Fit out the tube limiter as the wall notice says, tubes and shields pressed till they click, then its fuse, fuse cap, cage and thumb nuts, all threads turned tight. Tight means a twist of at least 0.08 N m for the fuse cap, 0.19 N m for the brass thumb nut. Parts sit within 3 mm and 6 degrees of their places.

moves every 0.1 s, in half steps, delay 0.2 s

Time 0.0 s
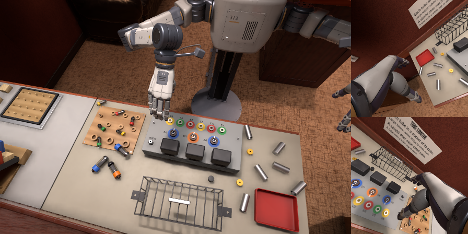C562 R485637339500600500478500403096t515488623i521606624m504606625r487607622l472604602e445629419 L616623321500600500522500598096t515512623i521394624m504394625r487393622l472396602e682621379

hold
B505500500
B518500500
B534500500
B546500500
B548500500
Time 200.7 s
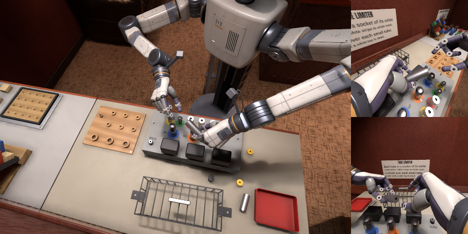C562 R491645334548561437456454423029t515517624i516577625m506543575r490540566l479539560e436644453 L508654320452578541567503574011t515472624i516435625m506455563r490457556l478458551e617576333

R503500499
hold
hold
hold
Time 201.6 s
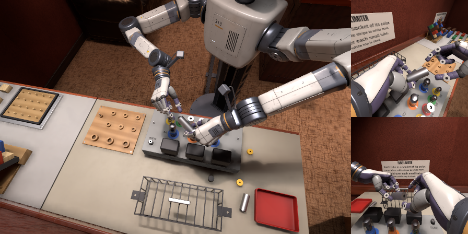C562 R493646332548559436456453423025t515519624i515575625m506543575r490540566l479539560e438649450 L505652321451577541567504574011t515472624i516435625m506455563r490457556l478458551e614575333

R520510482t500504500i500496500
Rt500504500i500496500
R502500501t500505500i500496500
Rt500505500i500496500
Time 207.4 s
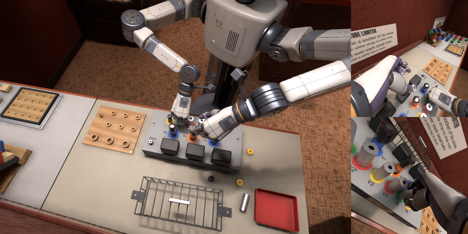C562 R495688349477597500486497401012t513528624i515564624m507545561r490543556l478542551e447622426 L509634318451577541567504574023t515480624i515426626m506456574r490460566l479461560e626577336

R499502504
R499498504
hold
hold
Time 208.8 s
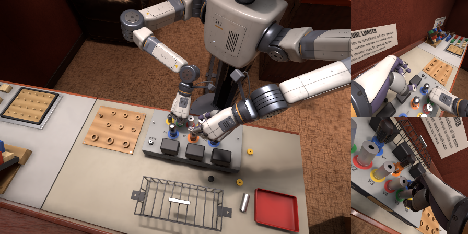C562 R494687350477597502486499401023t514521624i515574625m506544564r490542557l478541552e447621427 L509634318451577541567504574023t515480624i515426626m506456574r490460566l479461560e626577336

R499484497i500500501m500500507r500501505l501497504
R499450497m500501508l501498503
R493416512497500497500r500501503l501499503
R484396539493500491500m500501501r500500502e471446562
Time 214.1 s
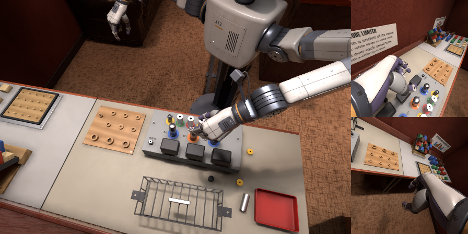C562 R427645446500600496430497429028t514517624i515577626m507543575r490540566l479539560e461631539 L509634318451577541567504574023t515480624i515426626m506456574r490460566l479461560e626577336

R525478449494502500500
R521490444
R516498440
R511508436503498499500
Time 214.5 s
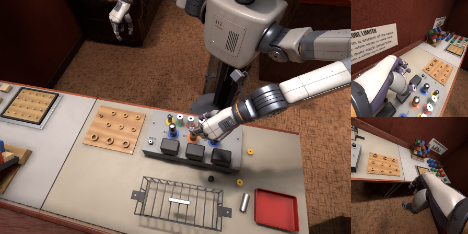C562 R432640436500600491428494430028t514517624i515577626m507543575r490540566l479539560e455628534 L509634318451577541567504574023t515480624i515426626m506456574r490460566l479461560e626577336

R508518433506496500500e460468447
R506528432509496499500
R505532434510496502500
R504532444510496502500
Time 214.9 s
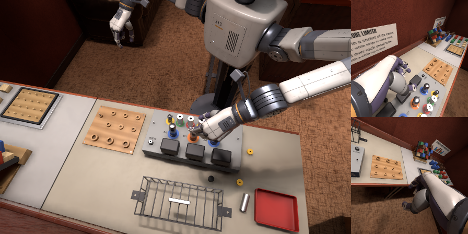C562 R434643424500600495430496429028t514517624i515577626m507543575r490540566l479539560e447622523 L509634318451577541567504574023t515480624i515426626m506456574r490460566l479461560e626576336

R501528456508496501500
R500516477
hold
hold
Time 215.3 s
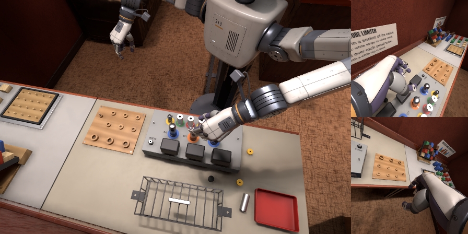C562 R434648415500600500431500427028t514517624i515577626m507543575r490540566l479539560e441619514 L509634317451577541567503574023t515480624i515426626m506456574r490460566l479461560e626576336

hold
hold
R511496487499496496500
R522492476497492490500
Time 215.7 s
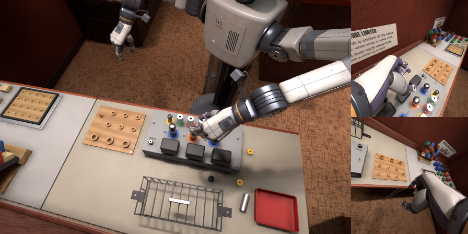C562 R434648415500600500431500427028t514517624i515577626m507543575r490540566l479539560e441619514 L509634318451577541567504574023t515480624i515426626m506456574r490460566l479461560e626577336

R531490469493488485500
R534492472489486479500
R526496486486488476500
R514500503486492474500
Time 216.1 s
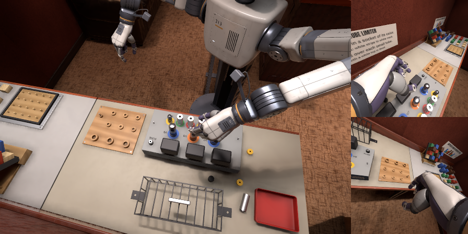C562 R440647410509600497437503423028t514517624i515577626m507543575r490540566l479539560e440618512 L509634317451577541567504574023t515480624i515426626m506456574r490460566l479461560e626577336

R495506526486500476500
R482512544486504480500
R466518569488510485500
R457520589492512493500
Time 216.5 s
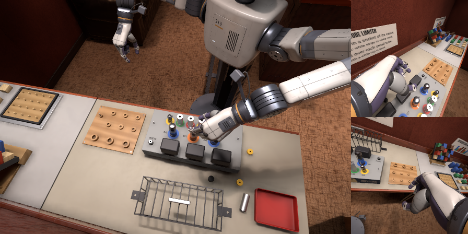C562 R441648413525596488439506421028t514517624i515577626m507543575r490540566l479539560e444622519 L509634317451577541567503574023t515480624i515426626m506456574r490460566l479461560e626577336

R451518604499516502500
R454514609505516510500
R458506602512512519500e557528553
R466498588517506523500e541522539
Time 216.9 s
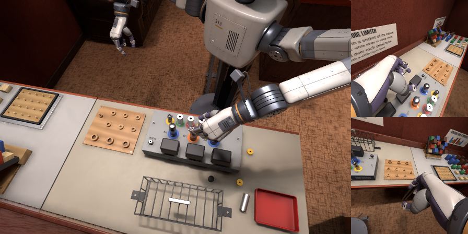C562 R432651431524596483432504427028t514517624i515577626m507543575r490540566l479539560e456628535 L509634318451577541567504574023t515480624i515426626m506456574r490460566l479461560e626577336

R473490567520502527500e526516522
R481486551520498527500e515508512
R488486532518496521500
R493488519513494516500
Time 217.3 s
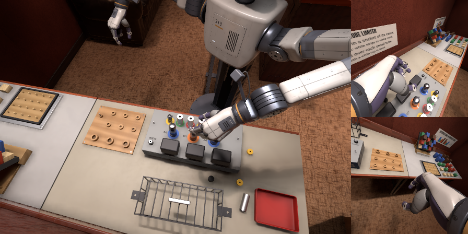C562 R426650446508600493429501429028t514517624i515577626m507543575r490540566l479539560e462631540 L509634318451577541567504574023t515480624i515426626m506456574r490460566l479461560e626576336

R495492507507496509500
hold
hold
hold
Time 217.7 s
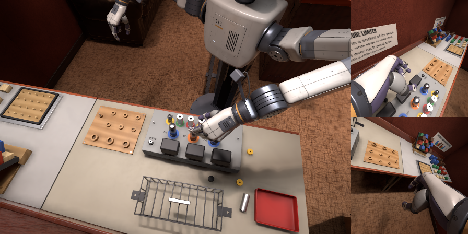C562 R425648448500600500431500427028t514517624i515577626m507543575r490540566l479539560e462631540 L509634318451577541567503574023t515480624i515426626m506456574r490460566l479461560e626577336

R499492491500500506500
R498480482501498515500
R496468469500496523500
R498464459499496527500
R501464451497496526500
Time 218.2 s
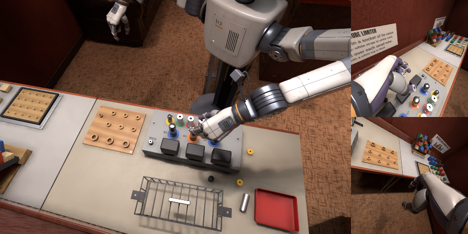C562 R424646446494600500432496427028t514517624i515577626m507543575r490540566l479539560e460630539 L509634318451577541567504574023t515480624i515426626m506456574r490460566l479461560e626577336

R505466446498496523500
R510474444498496516500
R513484441497496509500
R518496440497498501500
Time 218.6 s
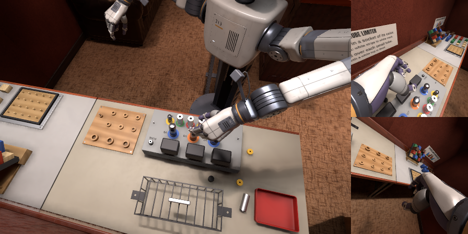C562 R424639437478598498436484425028t514517624i515577626m507543575r490540566l479539560e453626532 L509634318451577541567504574023t515480624i515426626m506456574r490460566l479461560e626576336

R520506439498500493500
R521520442499502485500
R524530445501504479500
R526538452503504475500
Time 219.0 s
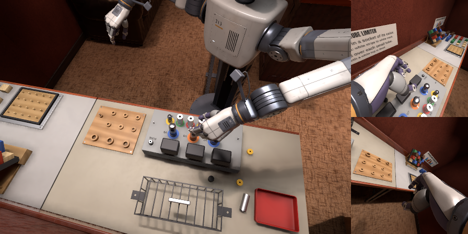C562 R427638426478598497436483425028t514517624i515577626m507543575r490540566l479539560e446622523 L509634318451577541567504574023t515480624i515426626m506456574r490460566l479461560e626576336

R525538460503504475500
R521536472504504478500
R516526480502504482500
R510514489
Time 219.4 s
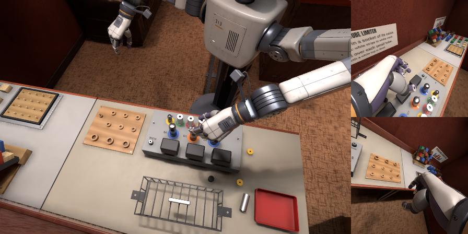C562 R433646417494600499433495426028t514517624i515577626m507543575r490540566l479539560e442621515 L509634318451577541567504574023t515480624i515426626m506456574r490460566l479461560e626576336

R504506495
hold
R499500502500500500500
hold
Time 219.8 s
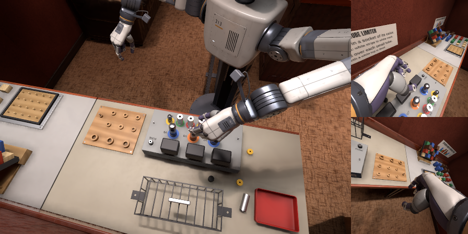C562 R434648415500600500432500427028t514517624i515577626m507543575r490540566l479539560e441621514 L509634318451577541567504574023t515480624i515426626m506456574r490460566l479461560e626577336

R506504502501496498500
R513514505501490496500
R520524516500484494500
R519532530500480494500
R512528543501482496500
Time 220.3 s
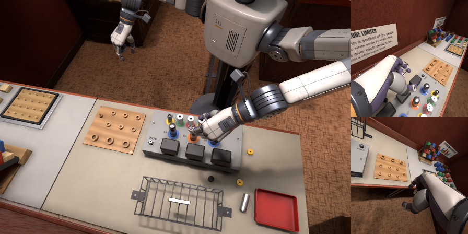C562 R436650416501600500434501425028t514517624i515577626m507543575r490540566l479539560e442622516 L509634317451577541567504574023t515480624i515426626m506456574r490460566l479461560e626577336

R502522554502486501500
R491512559
R479502563501498503500
R472492564501504503500
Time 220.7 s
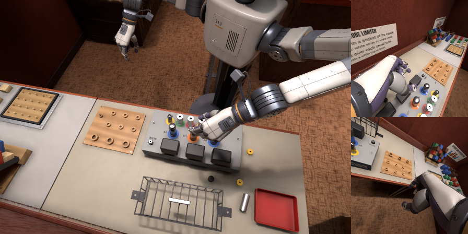C562 R438655424503600501443503418028t514517624i515577626m507543575r490540566l479539560e448625526 L509634318451577541567504574023t515480624i515426626m506456574r490460566l479461560e626577336

R465486566501508503500
R461480567501512503500
R458474568499516502500e538518535
R463474561497518501500e535520528
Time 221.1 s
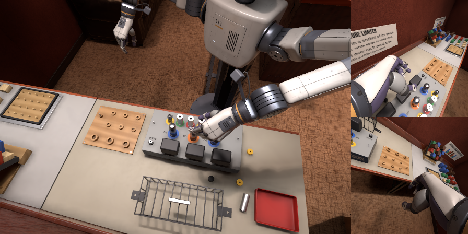C562 R432653436501600502441502420028t514517624i515577626m507543575r490540566l479539560e457627535 L509634318451577541567504574023t515480624i515426626m506456574r490460566l479461560e626577336

R468478552497516501500
R479484535497512501500
hold
hold
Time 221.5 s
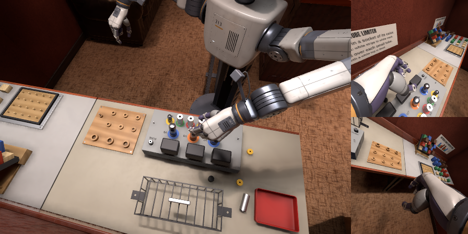C562 R425649447500600500432500426028t514517624i515577626m507543575r490540566l479539560e462630540 L509634318451577541567504574023t515480624i515426626m506456574r490460566l479461560e626577336

hold
hold
hold
R513504505508500496500
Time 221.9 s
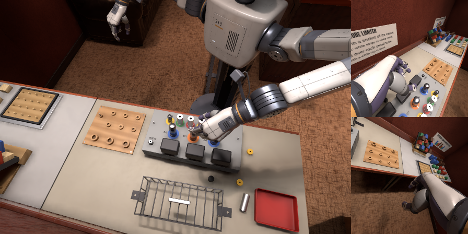C562 R425648448500600500431500427028t514517624i515577626m507543575r490540566l479539560e462631541 L509634318451577541567503574023t515480624i515426626m506456574r490460566l479461560e626577336

R529506508513500494500
R542508509518500492500
R545508506521502490500
R540506495520502492500
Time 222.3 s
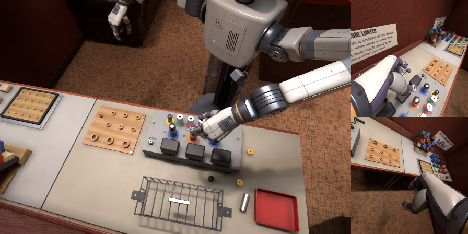C562 R428649450502600505431505428028t514517624i515577626m507543575r490540566l479539560e461630540 L509634318451577541567504574023t515480624i515426626m506456574r490460566l479461560e626577336

R530502481516502497500
R518500462510502502500
R510498444505500504500
R500496423496500505500
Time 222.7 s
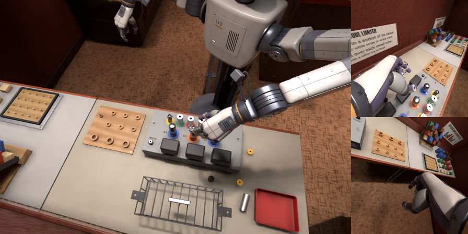C562 R435650449506598516431516430028t514517624i515577626m507543575r490540566l479539560e455627534 L509634318451577541567504574023t515480624i515426626m506456574r490460566l479461560e626577336

R496496407489498507500
R492496393483498506500
R494494389479498505500
R495494404480498503500
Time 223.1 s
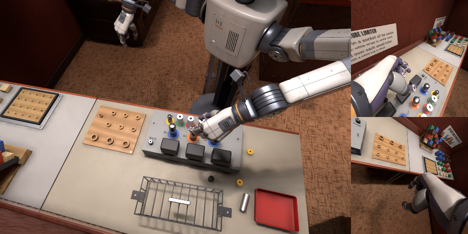C562 R435649434502599514430511429028t514517624i515577626m507543575r490540566l479539560e446623522 L509634318451577541567504574023t515480624i515426626m506456574r490460566l479461560e626577336

R497496427482498502500e480486463
R500498460489498502500
hold
hold
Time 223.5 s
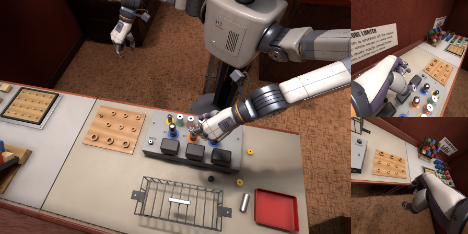C562 R434648416501600502431502427028t514517624i515577626m507543575r490540566l479539560e441621513 L509634317451577541567503574023t515480624i515426626m506456574r490460566l479461560e626576336

hold
hold
R514480492494494500500
R530460488489488502500
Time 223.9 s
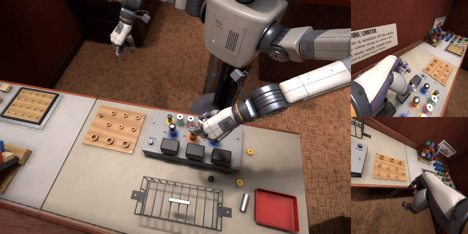C562 R434648415500600500431500427028t514517624i515577626m507543575r490540566l479539560e441621513 L509634318451577541567504574023t515480624i515426626m506456574r490460566l479461560e626577336

R542440490482482502500
R545436499478480501500
R534442517477484498500
R518454532477488498500
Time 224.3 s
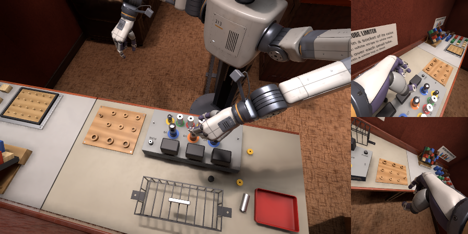C562 R440641413499600492438494422028t514517624i515577626m507543575r490540566l479539560e442620515 L509634317451577541567504574023t515480624i515426626m506456574r490460566l479461560e626577336

R496472552482496498500
R479490565486502497500
R463510578495508496500
R454526585503512497500
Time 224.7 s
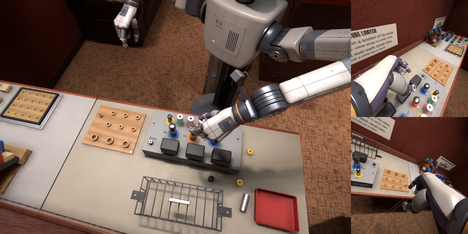C562 R442632419501598479442483420028t514517624i515577626m507543575r490540566l479539560e449624527 L509634318451577541567504574023t515480624i515426626m506456574r490460566l479461560e626577336

R448538585511514498500
R447546581519516501500
R450552573525514501500e531514526
R455550565525510501500e520510516
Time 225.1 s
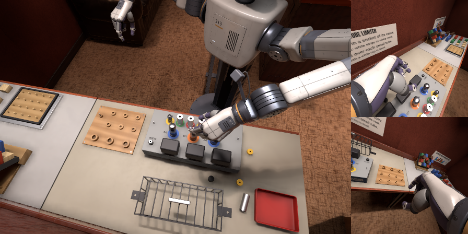C562 R434638435501598481436486424028t514517624i515577626m507543575r490540566l479539560e460628539 L509634318451577541567504574023t515480624i515426626m506456574r490460566l479461560e626577336

R466544547523506500500e510508508
R473532533519504501500
R486518516
hold
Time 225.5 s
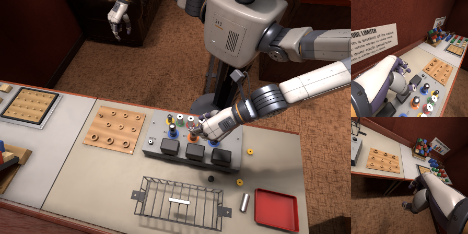C562 R426647447500600497431498427028t514517624i515577626m507543575r490540566l479539560e463630541 L509634318451577541567504574023t515480624i515426626m506456574r490460566l479461560e626577336

hold
R502500501
hold
R503502491501500496500
R508504471501502492500
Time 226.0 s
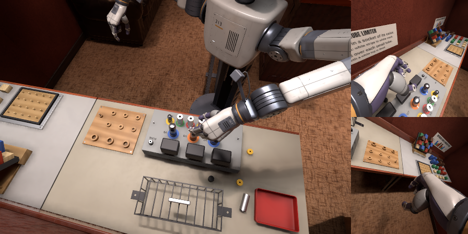C562 R425648449500600500431500427028t514517624i515577626m507543575r490540566l479539560e463630541 L509634318451577541567504574023t515480624i515426626m506456574r490460566l479461560e626577336

R515506446502506488500
R522508429503508486500
R525508420503506486500
R527508420502504488500
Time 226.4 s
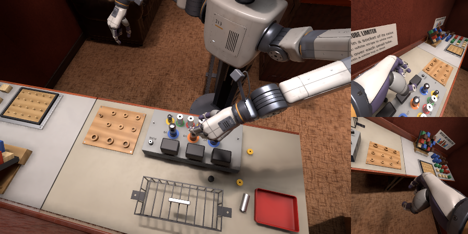C562 R428649440507600501429505430028t514517624i515577626m507543575r490540566l479539560e456627534 L509634318451577541567504574023t515480624i515426626m506456574r490460566l479461560e626577336

R527508427501502492500
R527506433
R521502442499500502500
R517498449498498506500
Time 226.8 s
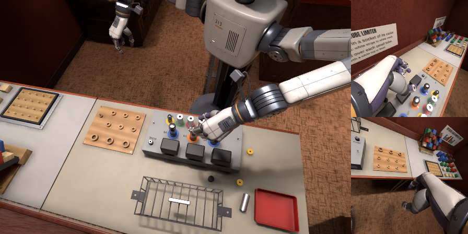C562 R433651426513599502428510431028t514517624i515577626m507543575r490540566l479539560e446624522 L509634318451577541567504574023t515480624i515426626m506456574r490460566l479461560e626577336

R509494457498496510500
R506490466497494514500
R503488475496494516500e492490482
R499488485497494514500e497488490
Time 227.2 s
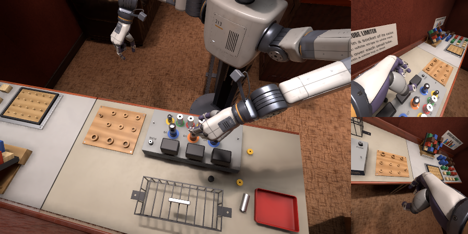C562 R435650417507600501429506429028t514517624i515577626m507543575r490540566l479539560e441623515 L509634318451577541567504574023t515480624i515426626m506456574r490460566l479461560e626577336

R496492492498496510500
R497496497
hold
hold
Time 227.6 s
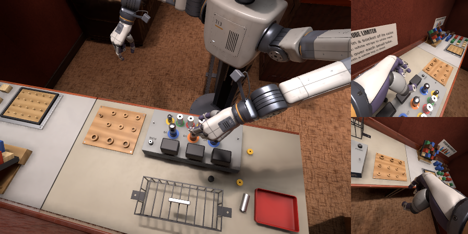C562 R434648415500600500431500427028t514517624i515577626m507543575r490540566l479539560e441621513 L509634318451577541567504574023t515480624i515426626m506456574r490460566l479461560e626577336

hold
R505490491492498497500
R511480483483496494500
R513466481473496492500
R509460486467498490500
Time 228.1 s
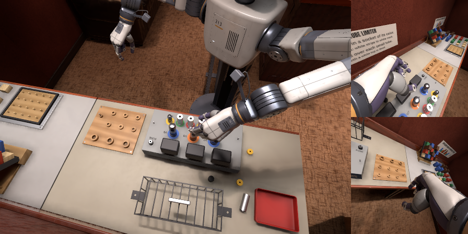C562 R435647413502600495432498427028t514517624i515577626m507543575r490540566l479539560e441621514 L509634318451577541567504574023t515480624i515426626m506456574r490460566l479461560e626577336

R502456501466500490500
R492460516467502490500
R480466537472506494500
R470474553480508497500
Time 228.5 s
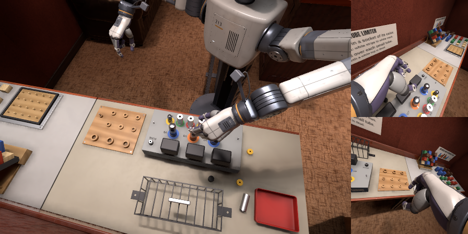C562 R436639412508596475432487428028t514517624i515577626m507543575r490540566l479539560e445623521 L509634318451577541567504574023t515480624i515426626m506456574r490460566l479461560e626577336

R464488568489510500500
R463500578499510504500
R468514582510508508500 L500500500
R473522580518504509500
